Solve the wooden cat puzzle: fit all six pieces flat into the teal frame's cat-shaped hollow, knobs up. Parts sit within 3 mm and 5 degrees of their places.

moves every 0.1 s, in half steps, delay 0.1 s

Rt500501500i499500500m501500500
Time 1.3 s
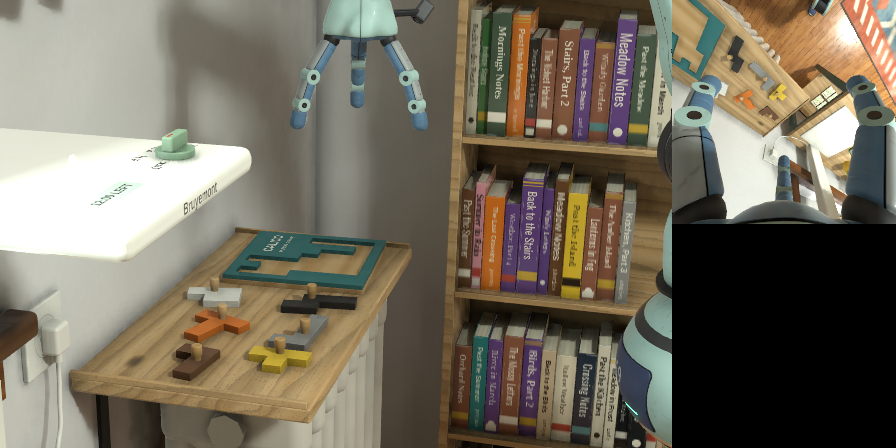C518 R507571581499600500499500400142t500418647i571541647m429541647e593496588

R496502500t500512500i490494500m510494500
R489506497500502500500
R467522493500504500500t500510499i491495499m509495499
R441540486500506500500t500507499i491495499m509495499
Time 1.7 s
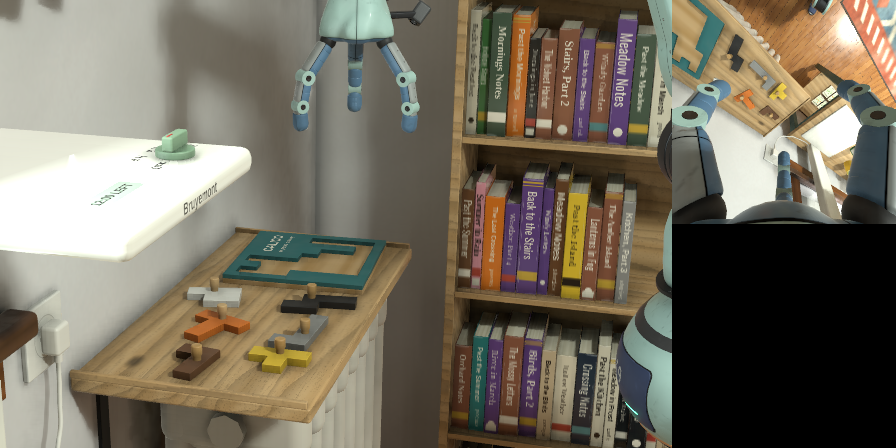C518 R505572580499600500498500400125t500429647i561535647m439535647e592497588

R415558480500510500500t500506500i490495500m510495500
R397570476500514500500t500506500i490494500m510494500
R387578474500514500500t500506500i489494500m511494500
R387578474499514503500t500507500i490494500m510494500
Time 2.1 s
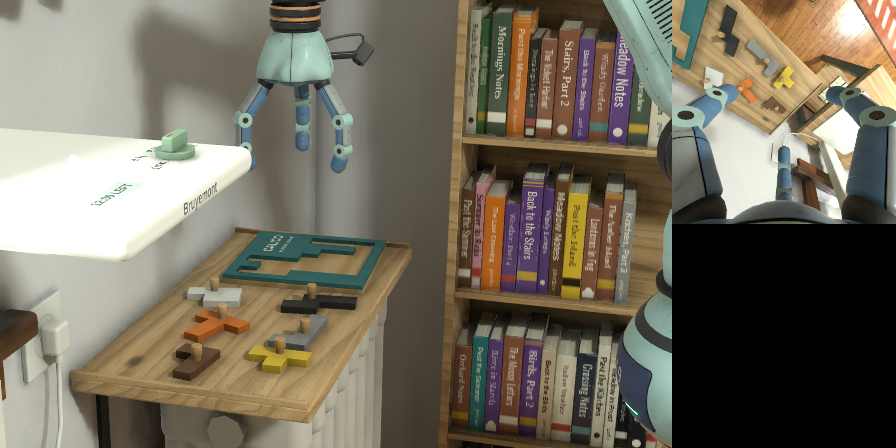C518 R486585576501600501490501401103t500437647i550529647m450529647e573505585

R391578474499514503500t500508500i490494500m510494500
R397580477499512503500t500508500i490494500m510494500
R420580481499510503500t500509500i490494500m510494500
R451578488499506503500t500509500i490494500m510494500
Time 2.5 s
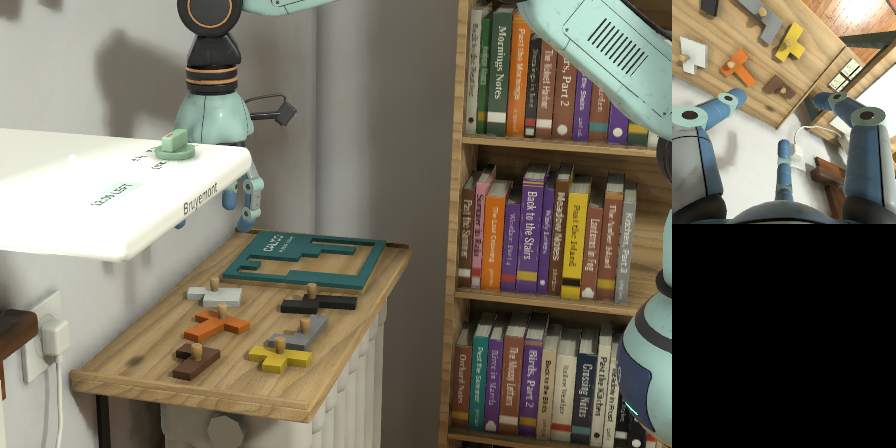C518 R463603571501600500480501402079t500446646i538522647m462522647e550525581

R474576493t500511500i490494500m510494500
R490576498499502503500t500512500i490494500m510494500
R498578501t500512500i489494500m511494500
R501576502t500512500i490495500m510494500
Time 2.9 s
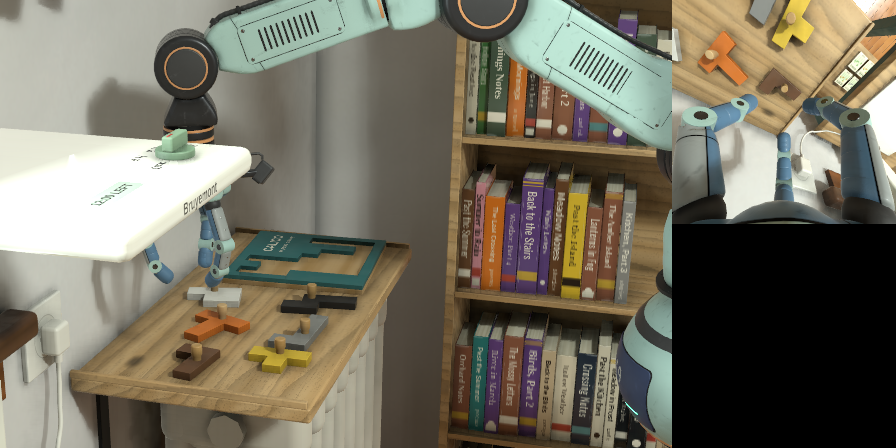C518 R458620570500600500478500402052t500460647i527515647m473515647e542536580

R500570500t500512500i495497500m505497500
R500560500t500512500i497498500m503498500
R500542500t500502499i495497498m505497498
R500522500t500508496i486491493m514492493
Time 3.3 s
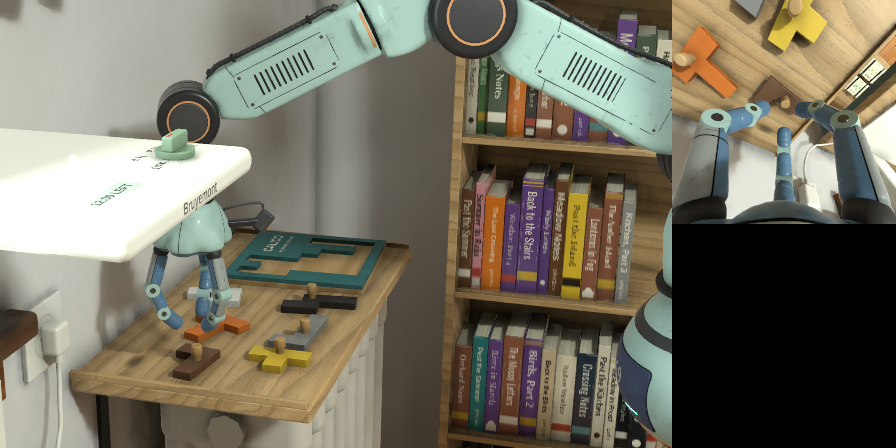C518 R458634570500600500478500402031t500475647i520511647m480511647e539541580

R500508500t500503499i497498498m503498498
Rt500510498i492496497m508496497
Rt500512496i489494494m511494494
R500500500t500498501i504502502m496502502
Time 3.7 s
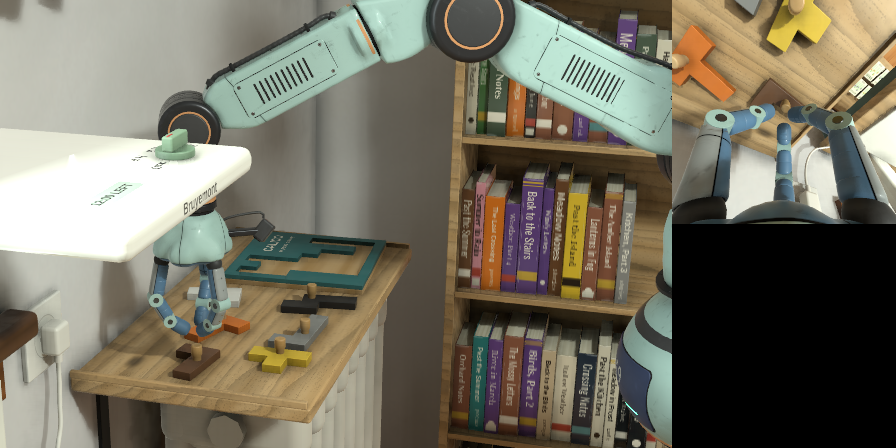C518 R458636570500600500478500402012t500482644i511506643m489506643e538542580

Rt500494503i510506505m490506505
R502504499
R503510496t500498502
R501518497
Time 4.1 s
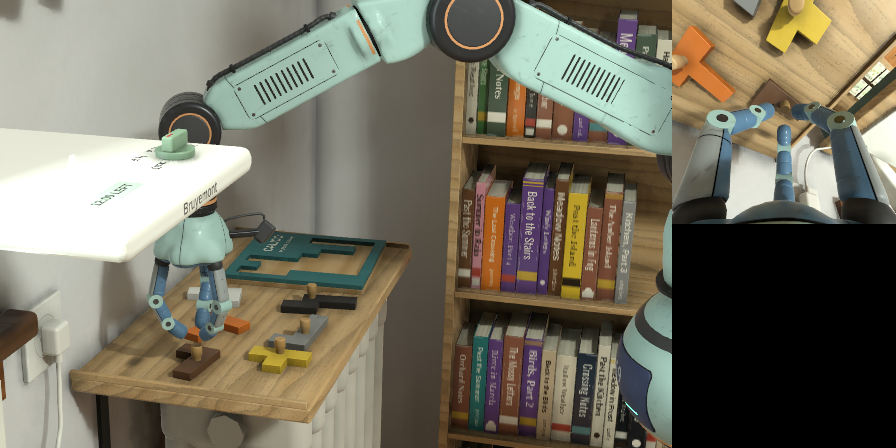C518 R458637570500600500478500402024t500478646i517510646m483510646e538542580

R500530500
R500530500i501500500m499500500
R500522500
R500510500
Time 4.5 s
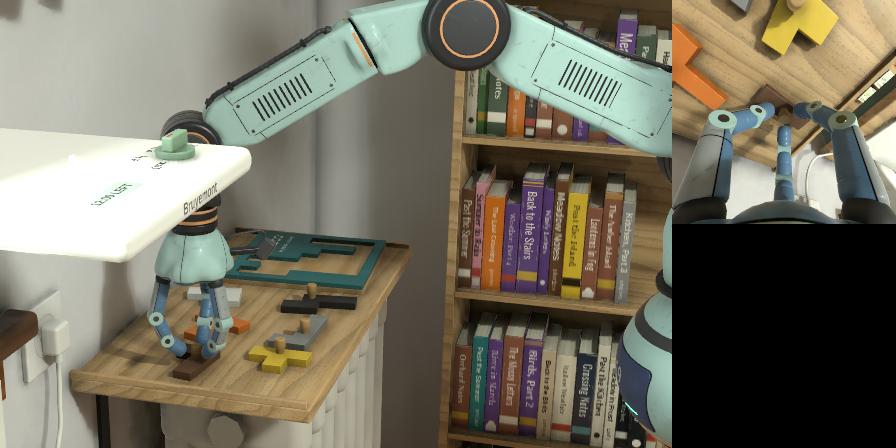C518 R458642569500600500478500402026t500479647i518511647m482511647e537544579

hold
Rt500501500i499500500m501499500
Rt500505500i496498500m504498500
hold
Rt500505500i496497500m504498500
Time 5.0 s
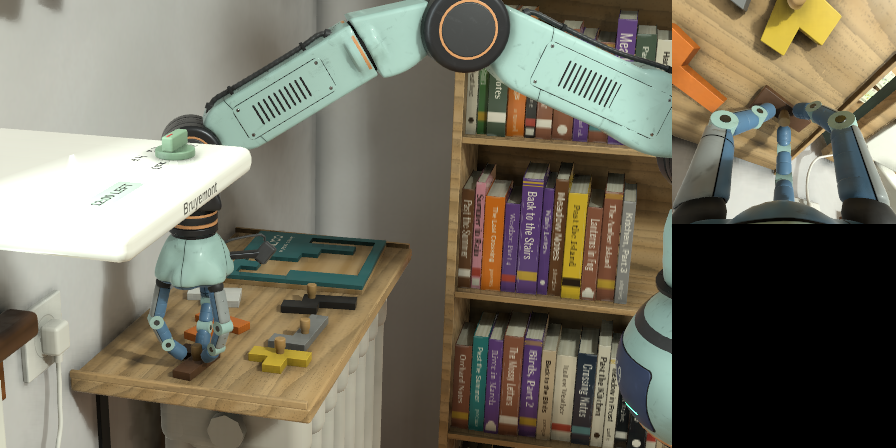C518 R458643569500600500478500402022t500481647i517510647m483510647e537545579

Rt500505500i496497500m504497500
Rt500505500i496497500m504497500
Rt500501499i498499499m502499499
Rt500506497i492496496m508496496
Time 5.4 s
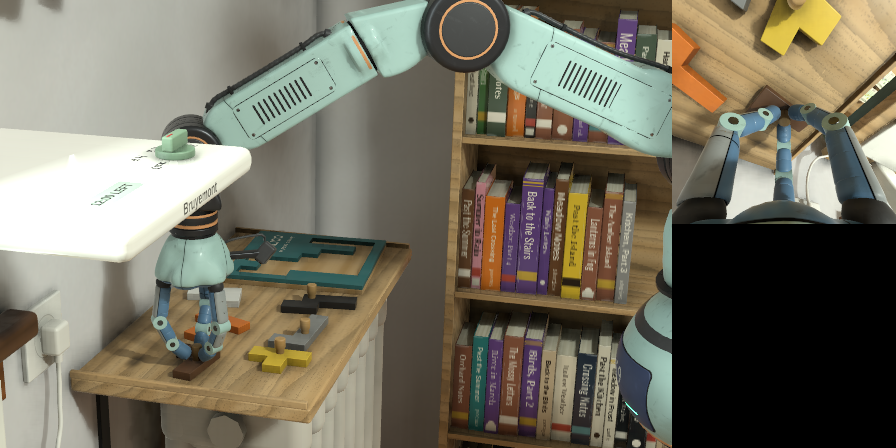C518 R458643569500600500478500402012t500487647i513507647m487507647e537545579

Rt500510494i487493492m513493492
Rt500513494i484491491m516491491
Rt500512494i484491490m516491490
Rt500512494m517490490
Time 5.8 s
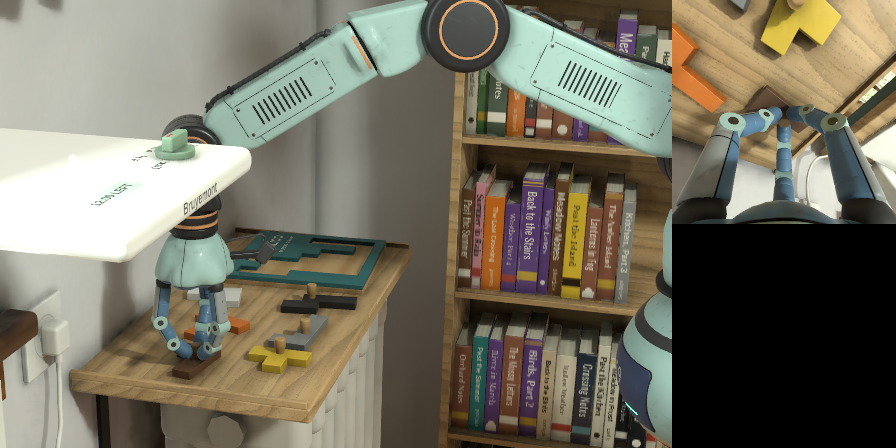C518 R458643569500600500478500402008t500489645i511506646m489506646e537545579

Rm516491490
hold
R500496500i485492491
R500488500
R500472500
R501454502t500511494i486492491m515491491
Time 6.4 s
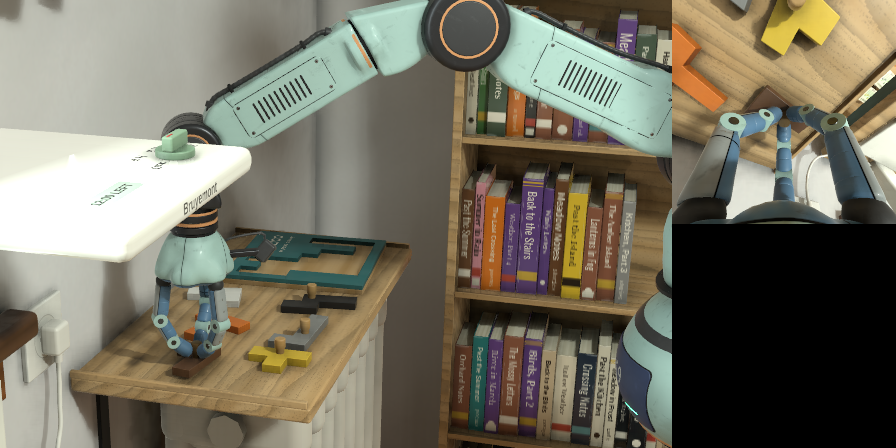C518 R458642569500600500478500402008t500489645i511506646m489506646e537544579

R506454511
R517468527502498499500
R529482550502496499500
R540492576500494500500
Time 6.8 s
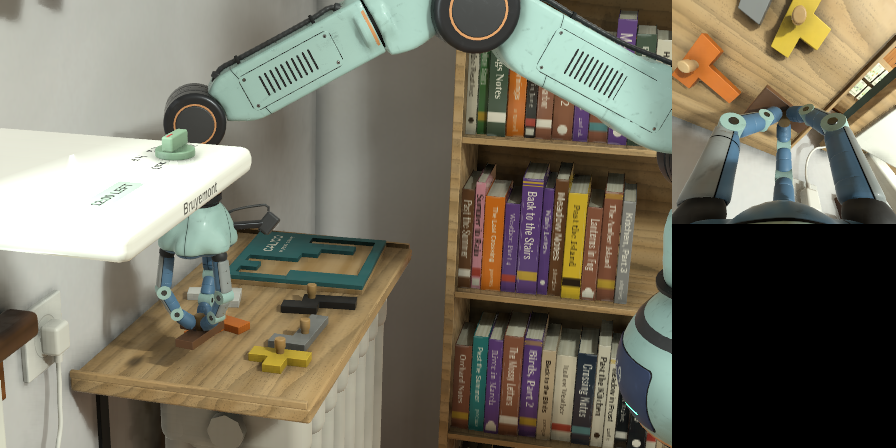C518 R460634572500600500479500402008t500489645i511506645m489506646e540538581

R550498594500494500500
R555500600500494500500
R557498599500494500500
R555498600502494499500
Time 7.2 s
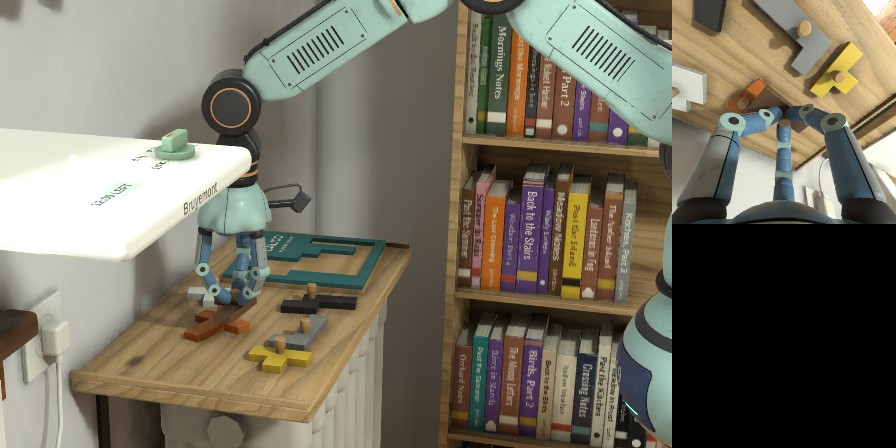C518 R470633591499600500483500401008t500489645i511506645m489506646e547528590

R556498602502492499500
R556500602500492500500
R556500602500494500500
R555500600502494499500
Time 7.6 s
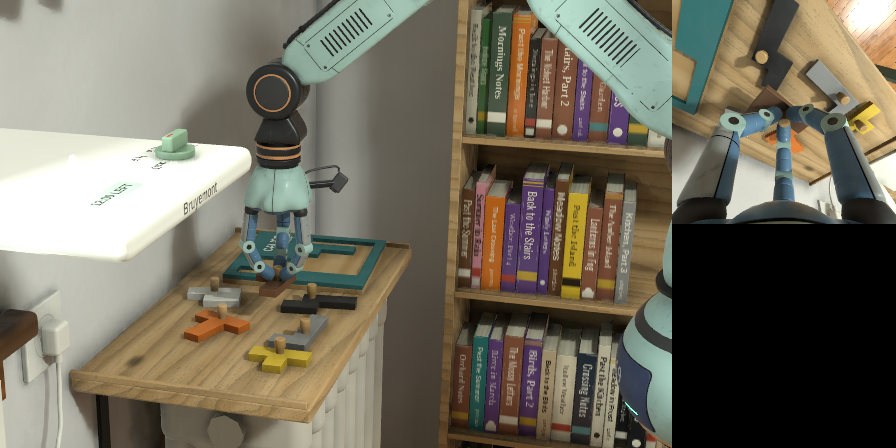C518 R483632614499600500489500401008t500489645i511506645m489506646e554521599

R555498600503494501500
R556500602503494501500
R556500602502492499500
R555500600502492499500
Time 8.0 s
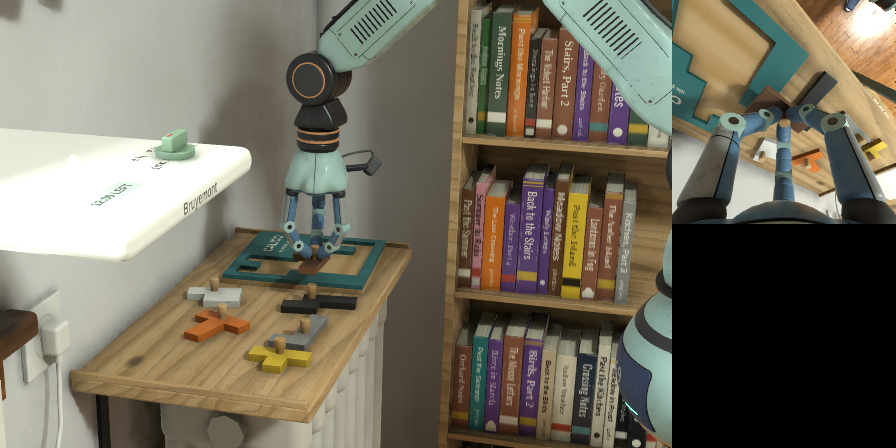C518 R496632636498600501493500400008t500489645i511506645m489506646e560517608

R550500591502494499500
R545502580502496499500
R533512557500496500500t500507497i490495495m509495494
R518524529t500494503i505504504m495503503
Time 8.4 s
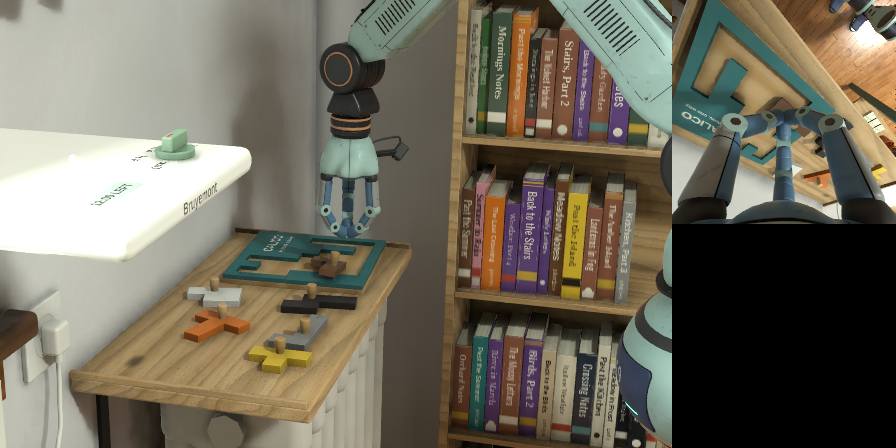C518 R507633656498600501498501400000t500493643i506503643m494503643e564516616

R506518511t500499501i500500501m501500500
Rt500497502i503502503m497502503
Rt500501500i499499500m501500500
Rt500503499i495498498m504498498
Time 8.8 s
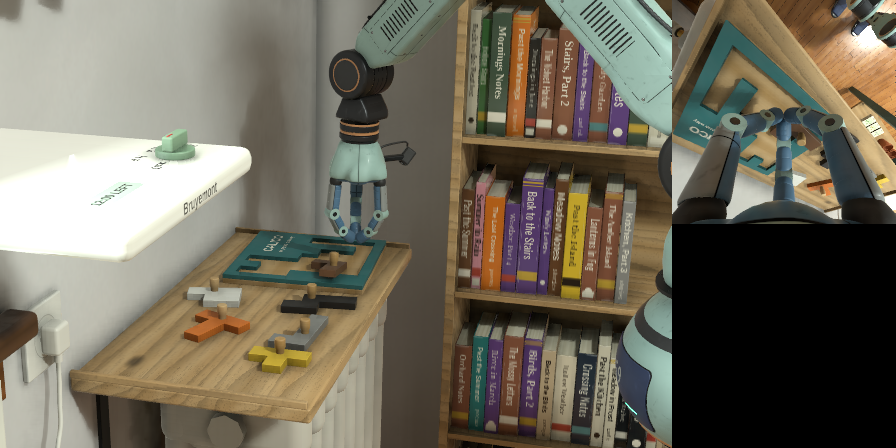C518 R509636660498600501499501400003t500490646i508505646m492504645e564518619

R500494500t500501499i497499498m502499498
R498488496498500501500t500494500i505503500m495503500
R488480486494502501500t500488502i511506502m489506502
R478476475489506501500t500489502i511507502m489506502
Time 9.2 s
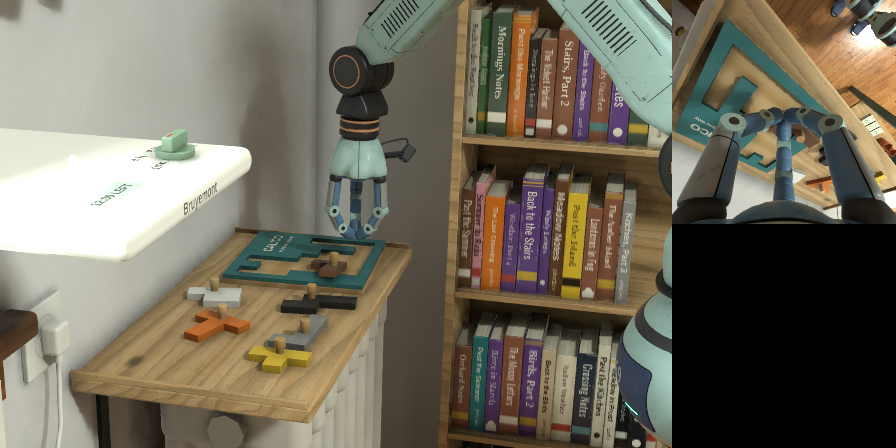C518 R509634659498600499499499400006t500488645i509505645m491505644e564517619

R470482464483508502500t500493501
R467492459480508501500
R473498467485506501500
R485500481491502500500i501500500
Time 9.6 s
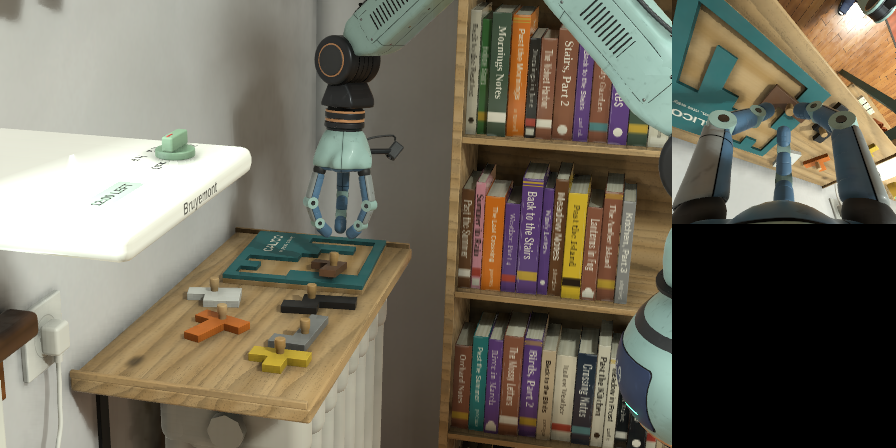C518 R502631651496599488494488401026t500479647i518511647m482510646e563518618

R494500492496500500500
R499500498
hold
hold
R502504499
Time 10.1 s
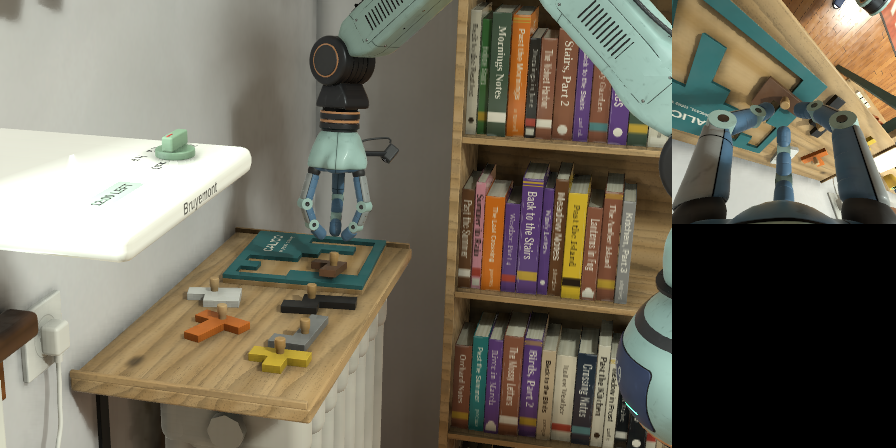C518 R501631650496599485493485401027t500478647i519511647m481510646e562519618

R503510496
R502518495
R500528496
R498532496
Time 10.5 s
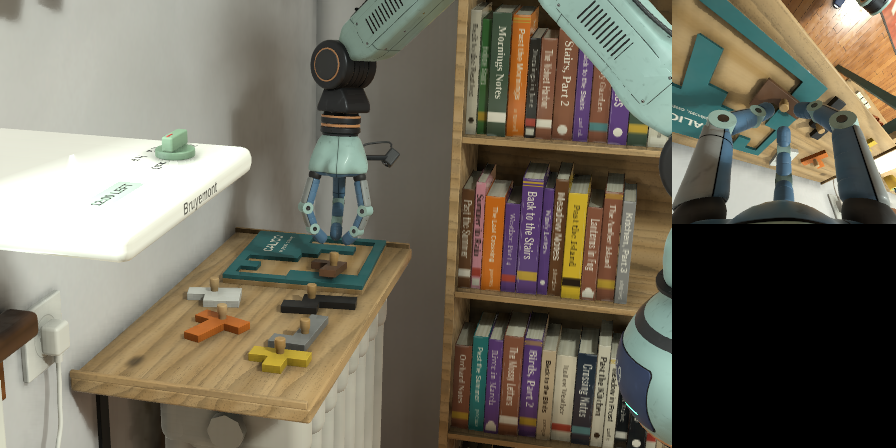C518 R501633649496599485493485401027t500478647i519511647m481510646e561519618

R498530496
R500520496502500499500
R501512497
R500506500
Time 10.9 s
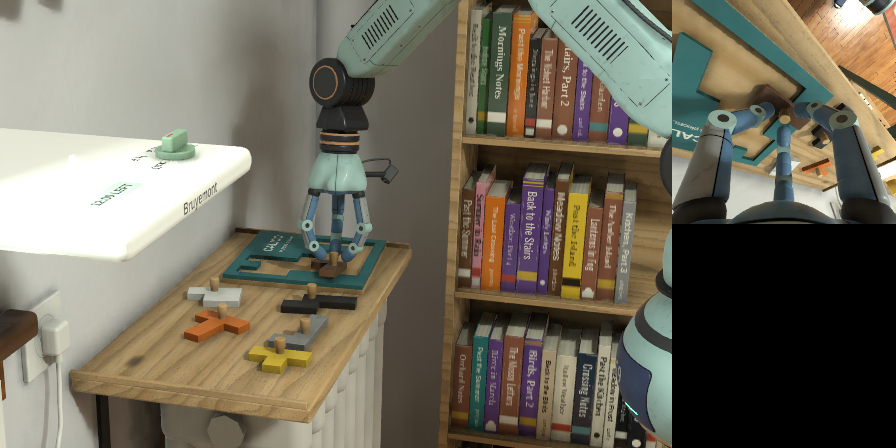C518 R501639648497599486493485401027t500478647i519511647m481510646e559522619

hold
R500500500
Rt500506500i495497500m505498500
Rt500502499i498499499m502499499
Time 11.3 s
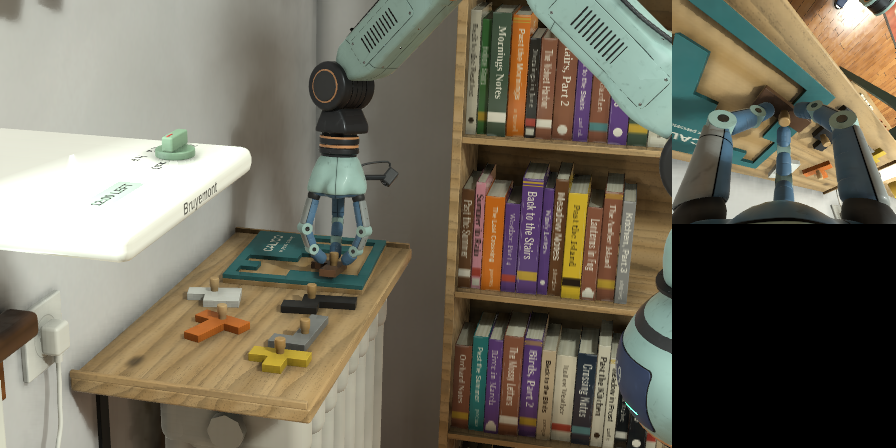C518 R501640648497599486493486401027t500479647i519511647m481510646e558522619

Rt500506497i491495496m508496496
Rt500505500i496497500m504498500
Rt500502501i498499501m502499501
Rt500501502i499500502m500500502
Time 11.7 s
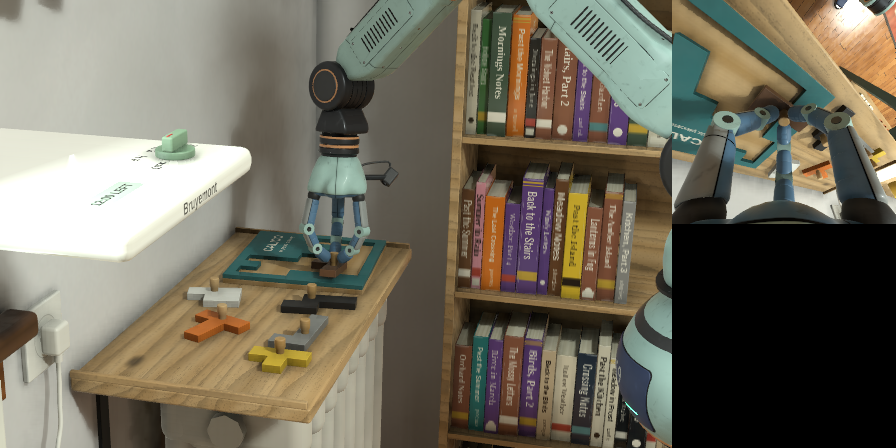C518 R501640648497599486493486401013t500485646i512507645m487507645e558522619

Rt500503501i497499501m502499501
Rt500502499i497499499m502499499
Rt500508496i490494494m510494495
Rt500512493i484490489m516491490
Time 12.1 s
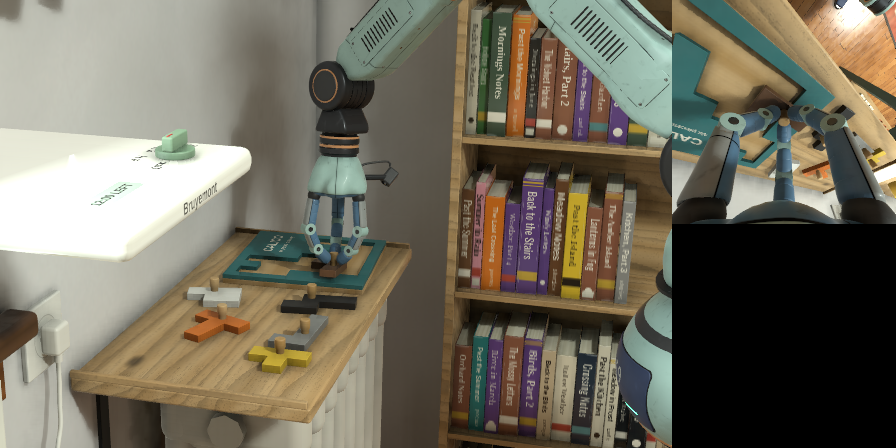C518 R501640648497599486493486401011t500486647i511507647m488507646e559522619

Ri485491491
Rt500512494i485491491m515491491
Rt500513493i484491490m516491490
hold
hold
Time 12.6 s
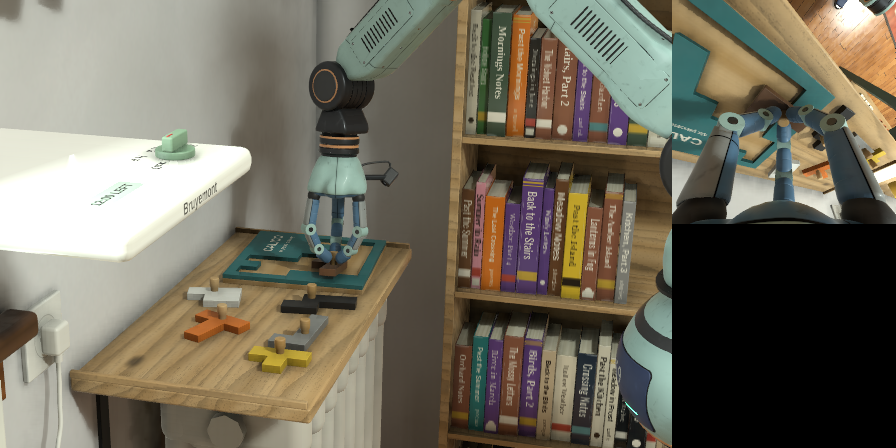C518 R501640648497599486493486401008t500488646i510506645m489506645e559522619

R500492500
R500484500
R502472504
R505462509502500499500
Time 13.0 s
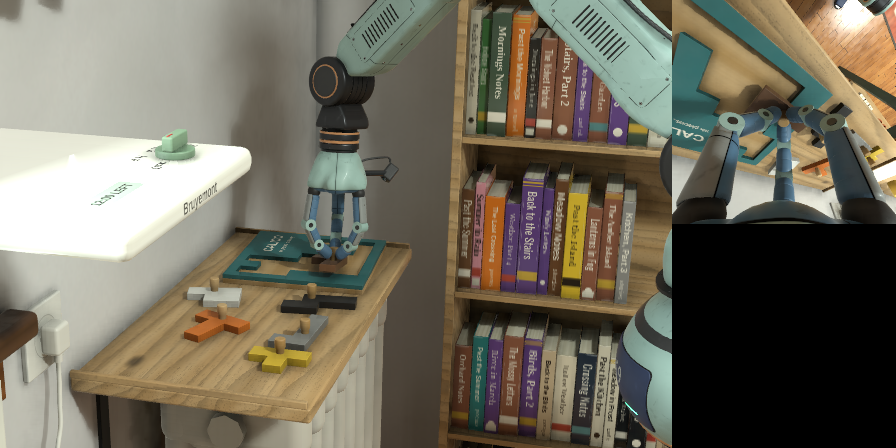C518 R501637648497599486493486401008t500488646i510506645m489506645e559522619

R517470523508498498500
R529486537514496497500
R532498544519494497500
R531508542519496497500
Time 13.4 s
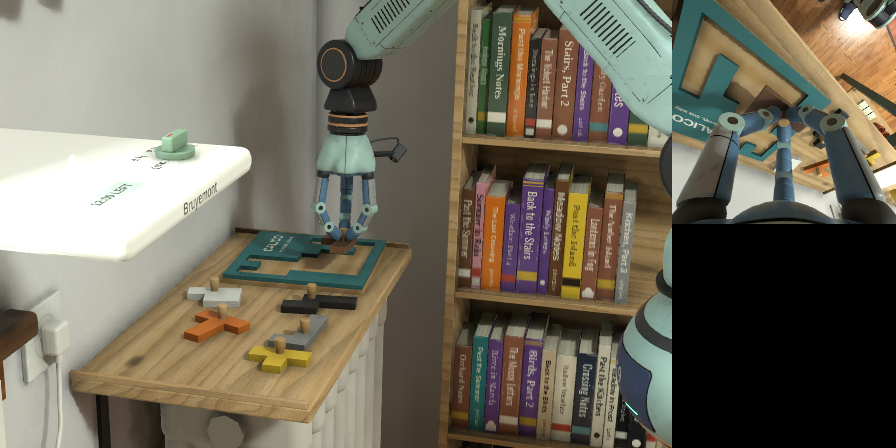C518 R506632654498600493495493400008t500488646i510506645m489506645e563518618

R521522527512498498500
R508530511
R502526504
R500518500
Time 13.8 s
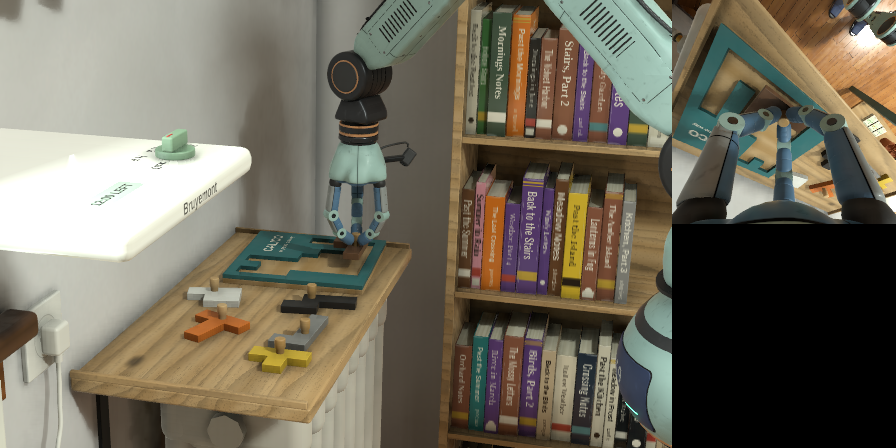C518 R510637660500600501497501400008t500488646i510506645m489506645e563518619

hold
Ri485490490
R500500500
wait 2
R500502500
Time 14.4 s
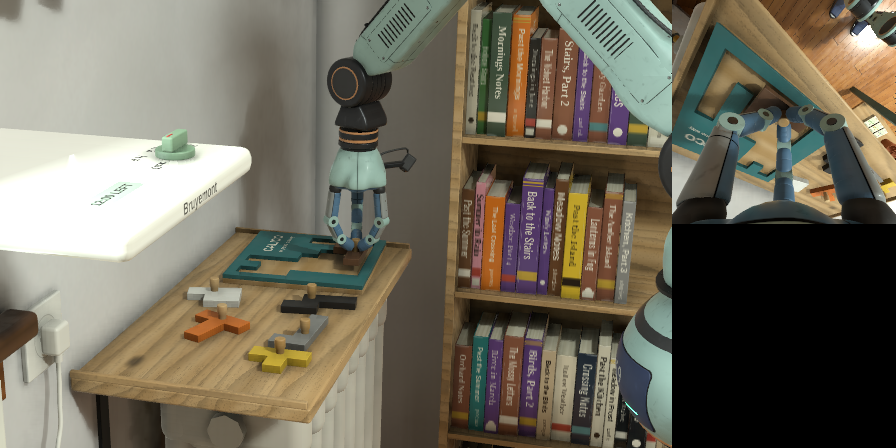C518 R510638660500600501497501400008t500488646i510506645m489506645e562519619

R498502501
R498504501
R500506500
R500508500
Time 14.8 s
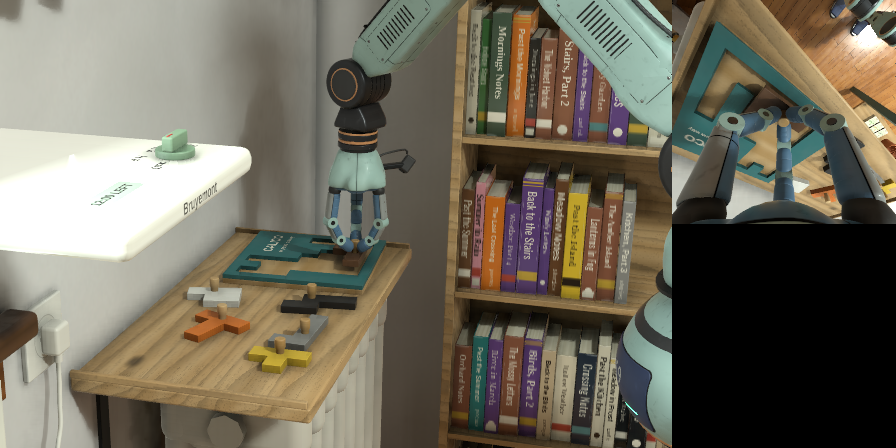C518 R509639660500600501497501400008t500488646i510506645m489506645e562519620

R500508500
R503508501
R504506503
R503506501
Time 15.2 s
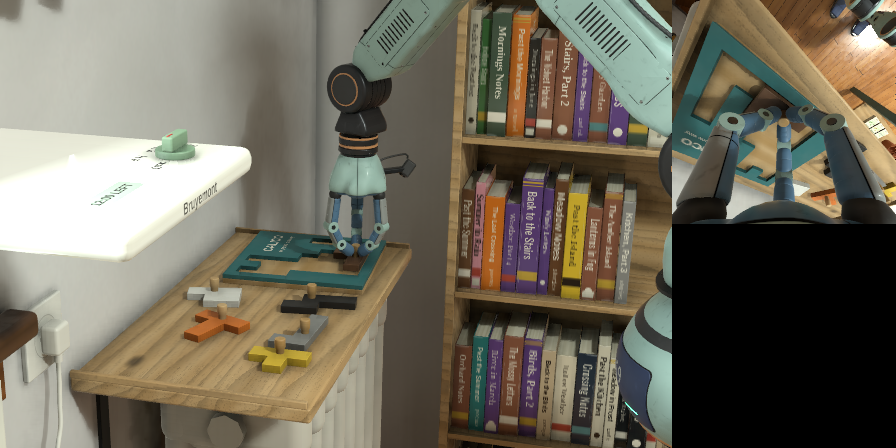C518 R510641660500600501497501400008t500488646i510506645m489506645e561520620

R500504500
R500502500
R500500500m516490490
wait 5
Rt500508496i491494494m510494494
Rt500501499i498499499m502499499
Rt500498500i501501500m499501500
Rt500497500i503502500m497502500
hold
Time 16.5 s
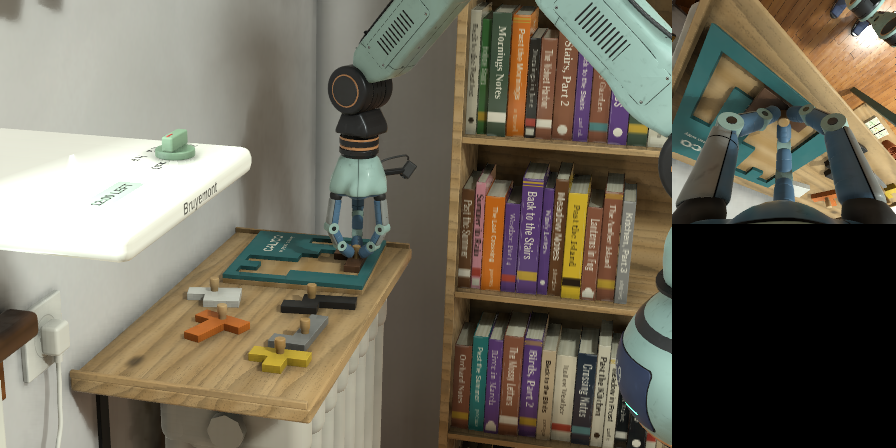C518 R510641660500600501497501400011t500486646i511506646m488507646e561520620

hold
R500498500t500499500i502501500
R500488500t500498501i502501501m499501501
R499476498t500495501i505503501m496502501
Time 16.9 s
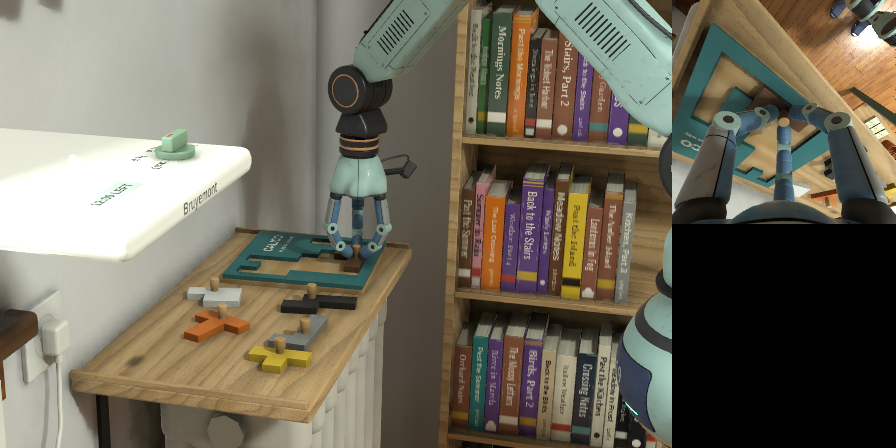C518 R510641660500600501497501400016t500484646i514508646m486508645e561520620

R498466492500502500500
R493468474500506500500
R484480448500512500500m498501500
R475494423500520500500t500499500
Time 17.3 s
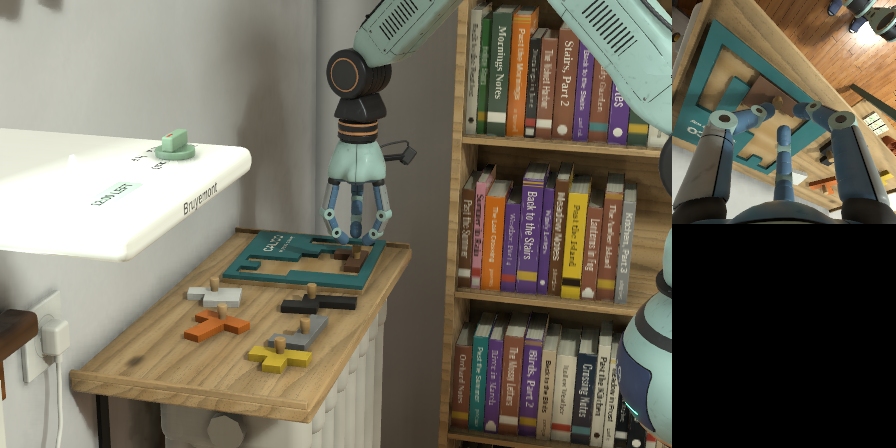C518 R509635656499600501493501400025t500479647i518511647m483510646e564517617

R468498401500526500500
R467500391499528498500
R466500384499528498500
R466500384498528501500
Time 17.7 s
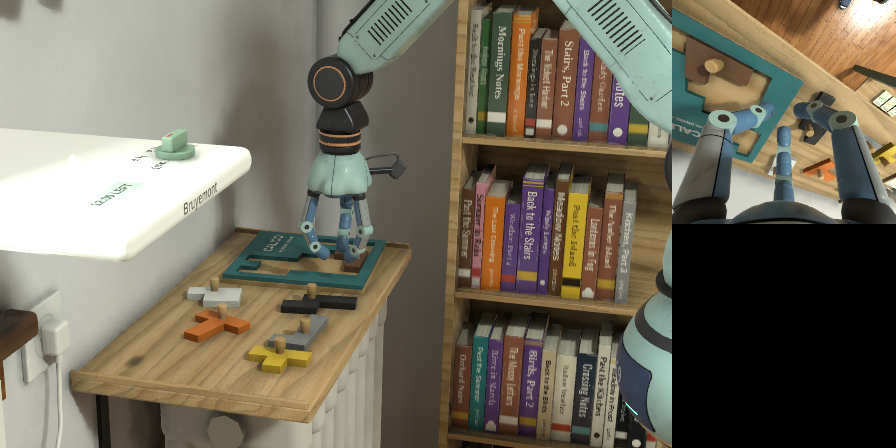C518 R502634634500600501474501403026t500479647i518511647m482510646e562515608

R466500384498528501500
R466500384498530501500
R464500385498530501500
R465500387497528499500
